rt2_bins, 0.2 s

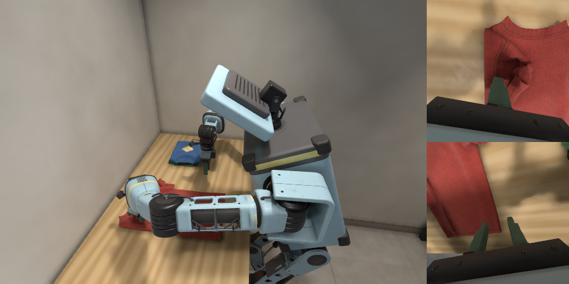R 357 -184 910, 0 18 -98, 0 -98 -18, 39. L 605 89 826, 11 0 -99, -20 -98 -2, 0. Base. Camera 205 697 1650, 11 -84 -54, -99 -14 1

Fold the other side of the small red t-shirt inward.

0 142 117 129 124 128 128 163 128 130 121 128 128 128 254 128 128 128
